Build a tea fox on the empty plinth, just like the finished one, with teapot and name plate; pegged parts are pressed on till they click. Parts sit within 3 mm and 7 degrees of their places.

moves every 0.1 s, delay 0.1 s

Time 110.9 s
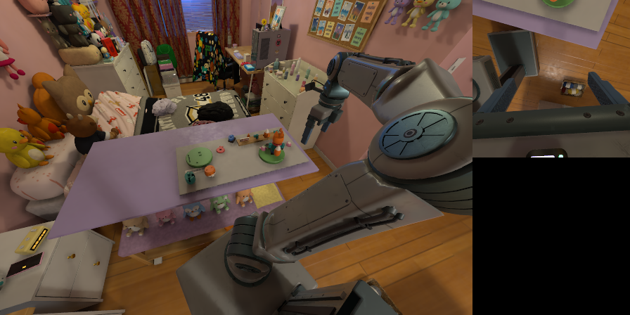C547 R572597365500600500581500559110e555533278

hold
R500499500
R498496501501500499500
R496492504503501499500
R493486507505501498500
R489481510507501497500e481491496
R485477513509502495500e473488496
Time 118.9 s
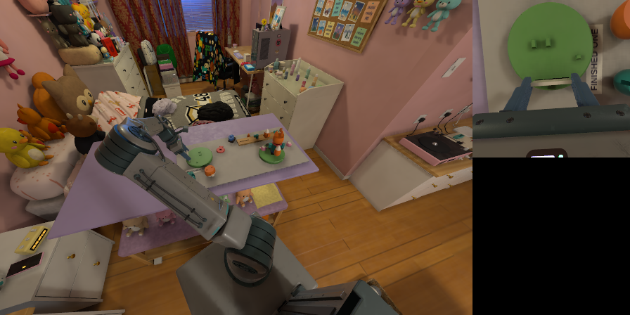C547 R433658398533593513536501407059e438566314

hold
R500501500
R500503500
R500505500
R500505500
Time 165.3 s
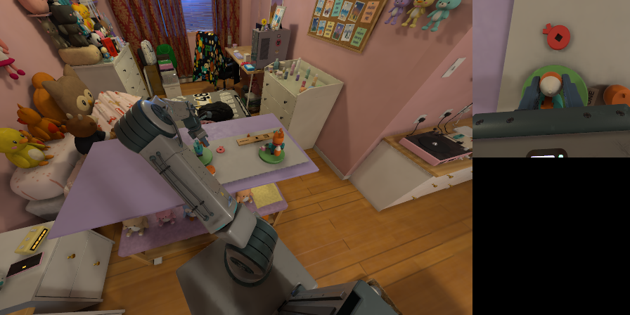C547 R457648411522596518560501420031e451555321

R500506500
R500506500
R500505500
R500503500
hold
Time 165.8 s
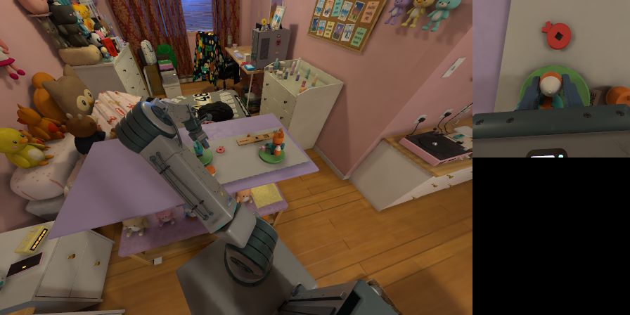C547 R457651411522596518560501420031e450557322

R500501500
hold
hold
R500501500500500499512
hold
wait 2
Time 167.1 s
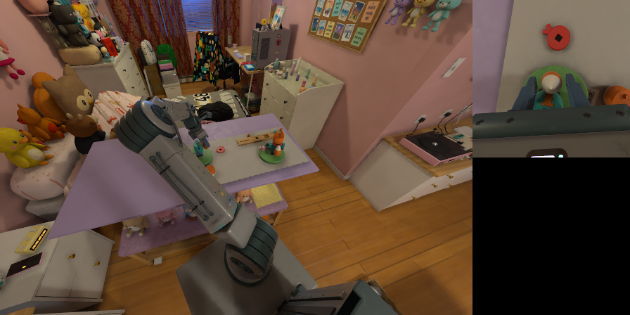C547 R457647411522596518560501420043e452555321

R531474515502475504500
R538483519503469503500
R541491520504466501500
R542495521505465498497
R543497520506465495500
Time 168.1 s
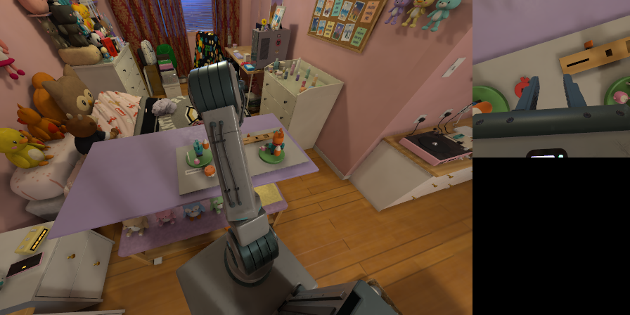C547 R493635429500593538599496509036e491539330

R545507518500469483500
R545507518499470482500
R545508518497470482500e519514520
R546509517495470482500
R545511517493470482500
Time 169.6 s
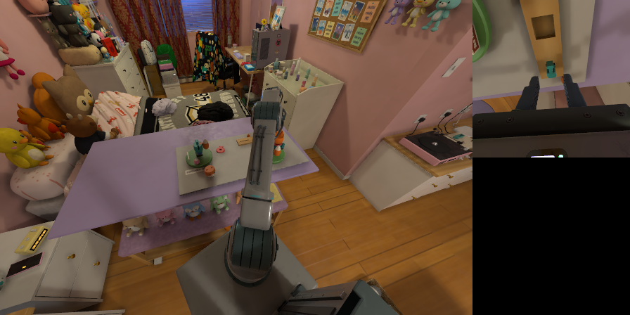C547 R562652454527596511472497596036e526577364

hold
hold
hold
hold
R502510501
R505520502
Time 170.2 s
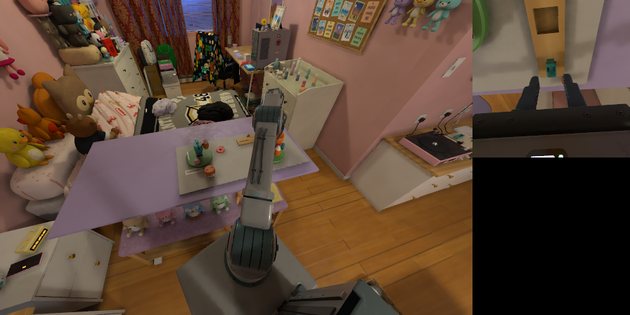C547 R564654455527596510469499595036e528580366

R506522503
R505516502
R502508500
hold
hold
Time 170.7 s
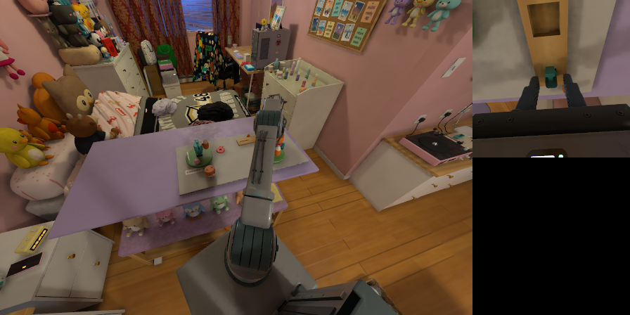C547 R566662456527596510469499595036e529585367

R500500500500500500464
hold
hold
hold
hold
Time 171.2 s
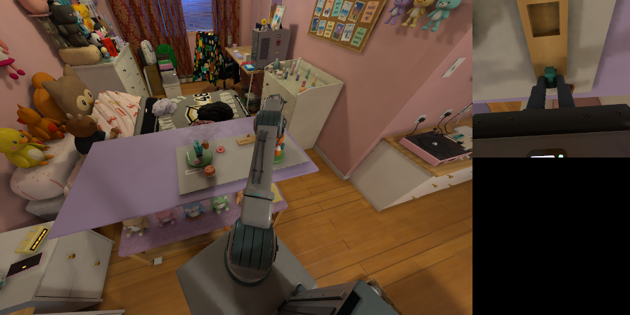C547 R566662456527596510469499595016e529585367

hold
R499489500
R497477499
R487467493500504499500
R476467486499510500500
R465470480500514500500
R459477475500516500500
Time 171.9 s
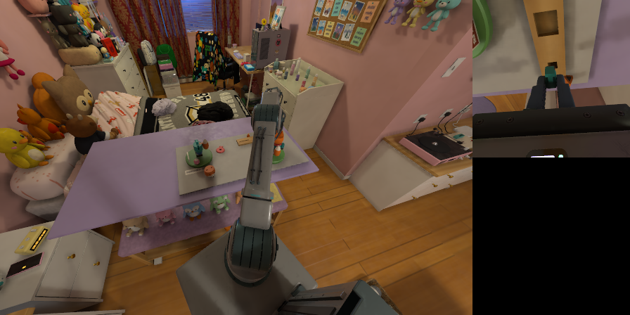C547 R562653454528596509473499596016e525577365

R456481471499517500500
R455485470499518500500
R456488469499519500500
R456490468499519500500e469478483
R455491467499518500500
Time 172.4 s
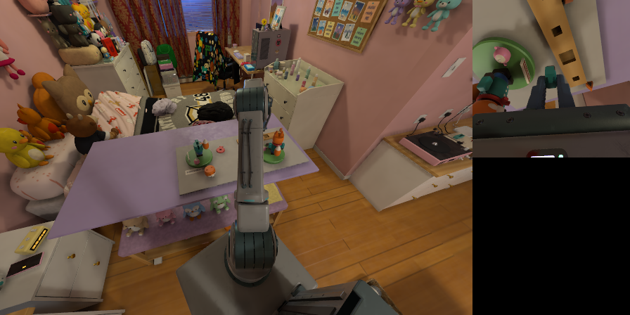C547 R539641438529596499506499600016e510560356

R455493467499518500500
R456494466500518501500
R456495466500518501500
R455495467499519500500
R454496468499519500500
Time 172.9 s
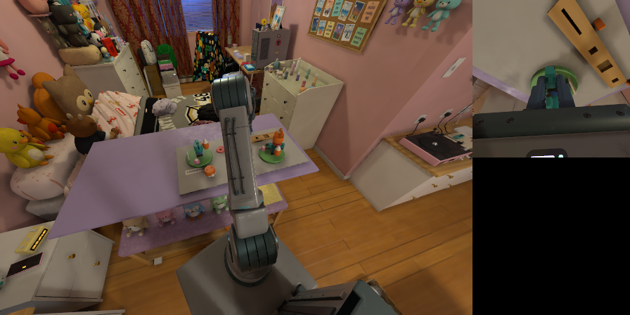C547 R516638421526596490538499593016e497549345

R454498469499518500500
R454498469500518500500
R452499471500519500500
R451500473499519501500
R450501477499519501500
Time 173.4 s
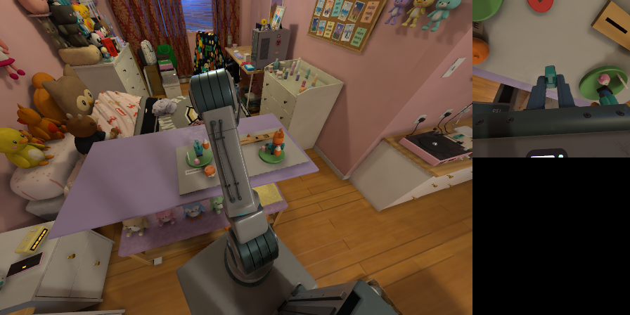C547 R491637404522596481567499574016e487544336

R448502481500518500500
R446504487500518500500
R446505493500517500500
R452507500500515501500
R459508504500512501500
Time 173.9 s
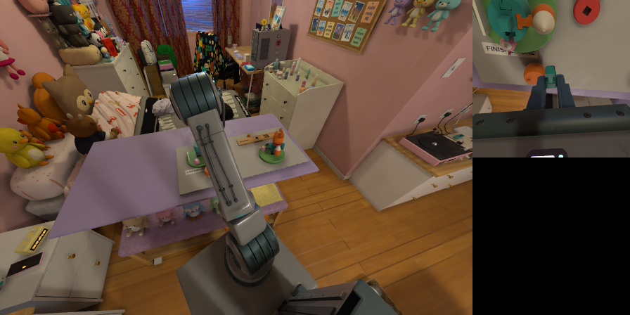C547 R464638395514596475587500548016e477545333

R471509506500508501500
R482509506500504500500
R492505504
R498502501
hold
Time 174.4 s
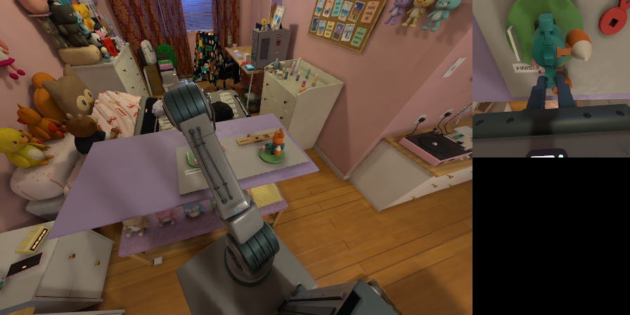C547 R450642397511596473593500537016e471552337

hold
hold
R500502500
R500504500
R500506500
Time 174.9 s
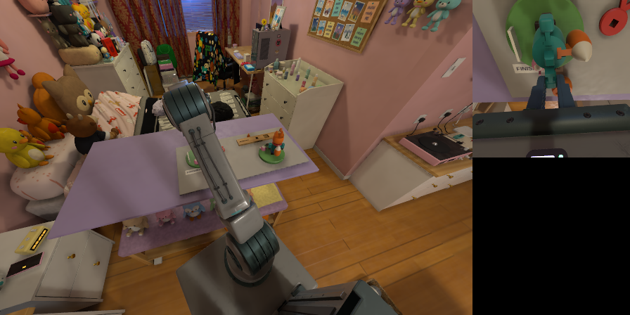C547 R450643397510596473593500537016e471552337

R501506500
R501506500
R500506500
R500506500
R500506500e496503500
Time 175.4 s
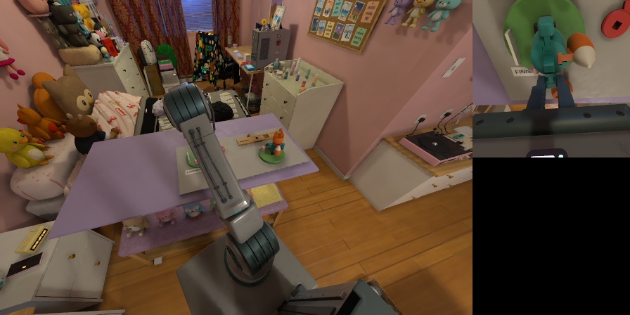C547 R450646397511596473593500537016e470553337

R500506500
R499506500
R500505500
R500503500
R500502500
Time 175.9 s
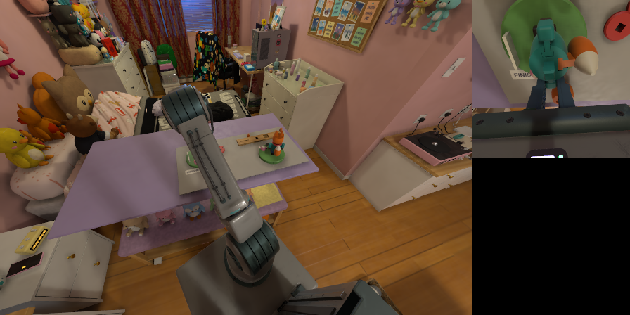C547 R450649397511596473593500537016e469554338

hold
hold
R500501500500500500510
hold
hold
hold
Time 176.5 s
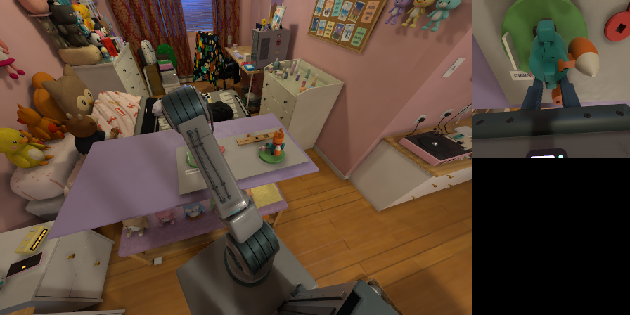C547 R450649397510596473593500537026e469554338

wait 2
R500489500500501500500
R501477501501502500500
R502466503506505500500
R504460506511510500509
R504459513517517499500
R506463521520523499531
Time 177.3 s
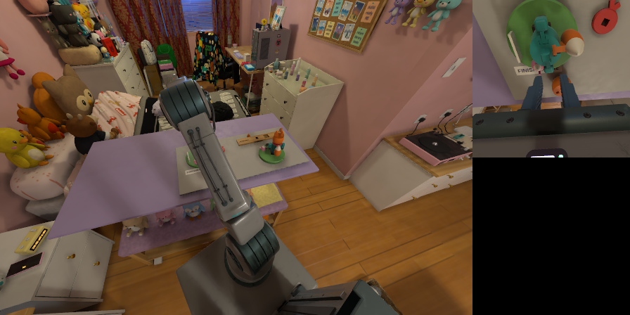C547 R450639398509597478595498532026e472547332

R505473530521528500500
R507484535519531500505
R513502534517532500500
R519517528515531499500
R525530516512526499500
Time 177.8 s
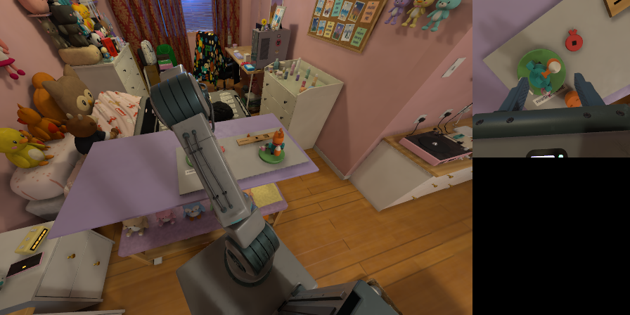C547 R455625413508599511597495477069e472543325

R529538505510519499500
R530544498507513499500
R527544495505508499500
R522542497503505499500
R517538499502503499500
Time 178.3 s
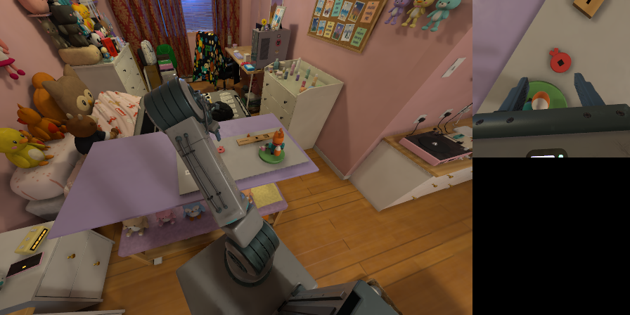C547 R469645417515596523585500447069e468546327

R511531502
R506523503
R503512502
R501504500
hold
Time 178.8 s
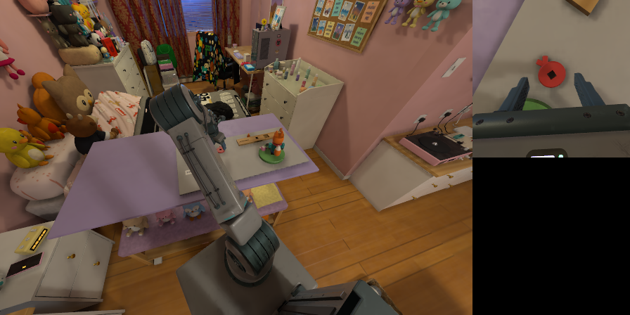C547 R474659418516596524583500444069e466551332

hold
R502510503
R504519505
R504522505
R502516504
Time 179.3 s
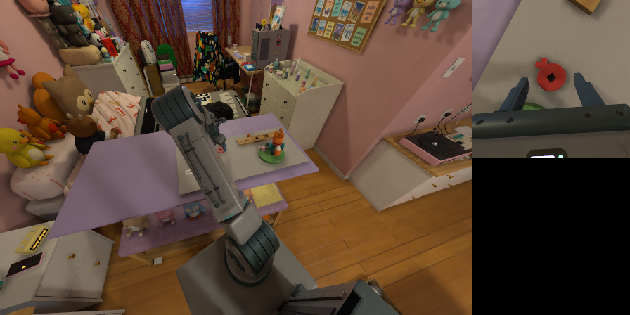C547 R475663419516596524583500444069e466554335

R502508502
R501502501500501501500
hold
R499499500500500500466
hold
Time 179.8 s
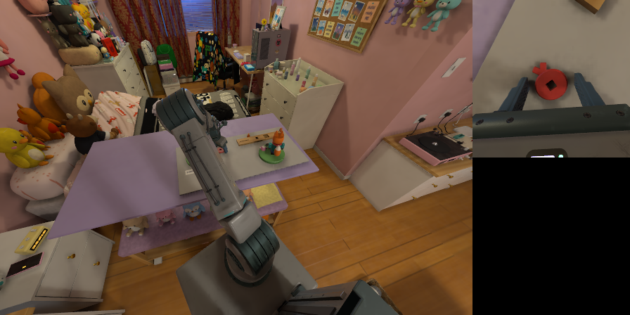C547 R476668420516596524583501444069e466556338

R500500500
hold
hold
hold
R500488500
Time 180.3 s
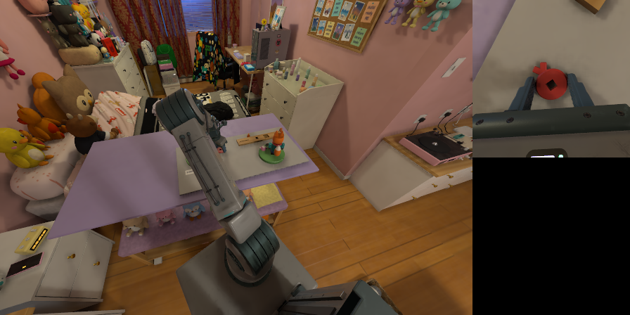C547 R476667420516596524583500444049e466556338

R499476500500499500500
R498462499500497500500e505482484
R497455499500493500500e508479481
R493450498500487500500
R490450497500480500500
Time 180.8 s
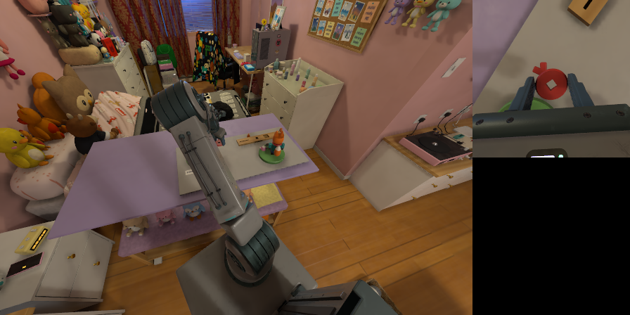C547 R475654419514596525586501448049e468549331

R485455495500472500500
R482462494500466500500
R479471493500462500500
R478479493499460500500
R477488492499458500500
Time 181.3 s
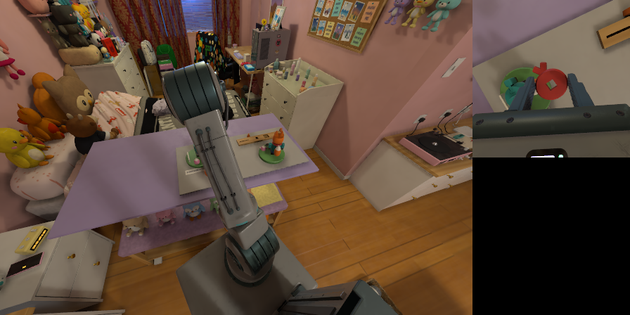C547 R465631416498596530600500506049e481537322

R477493492500458500500
R477498491500458500500
R478502490500458500500
R478507490500458501500
R479510490500459501500
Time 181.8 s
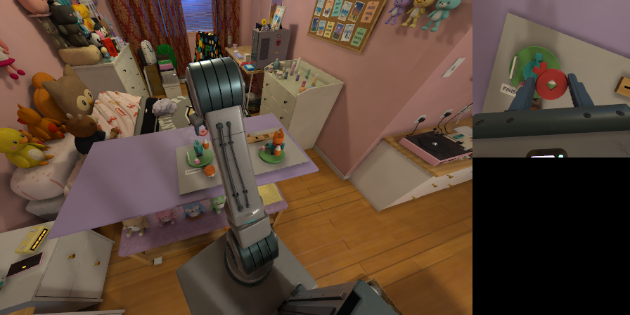C547 R455628412481596521573500568049e490535324

R481512490500463500500
R484514492500468500500
R489513494500477500500
R494511496500486500500
R497506498500493500500
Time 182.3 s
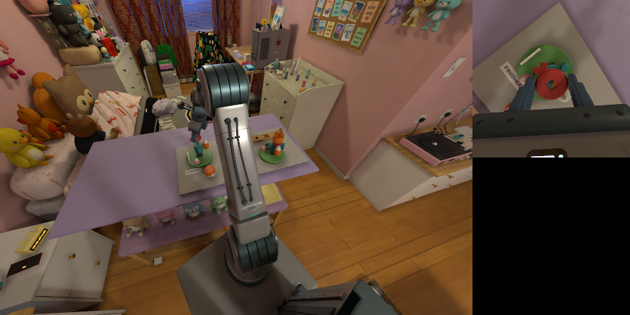C547 R446635407471596506518500598049e493539331

hold
hold
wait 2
R500500500
R500503500
R500505500
